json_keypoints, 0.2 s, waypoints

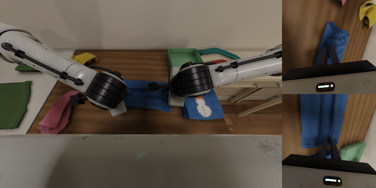R 401 -129 34, 49 -5 -87, 87 -8 49, 14. L 361 118 42, 46 20 -87, 80 34 50, 14. Base. Head 0 58. Camera 139 0 424, 53 0 -85, 0 -100 0
{"right": {"points": [342.5, -123.0, 138.5, 386.7, -127.3, 25.7, 416.1, -130.2, 42.5]}, "left": {"points": [306.3, 94.4, 145.8, 374.4, 123.9, 50.0, 347.6, 112.4, 33.3]}, "base": [0.0, 0.0, 0.000], "head": [0.002, 1.018]}

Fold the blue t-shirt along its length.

{"right": {"points": [339.5, -122.0, 157.0, 383.6, -126.4, 44.2, 413.1, -129.3, 60.9]}, "left": {"points": [303.3, 92.4, 162.7, 371.4, 122.3, 67.0, 344.2, 110.5, 50.0]}, "base": [-0.2, 0.0, 0.000]}
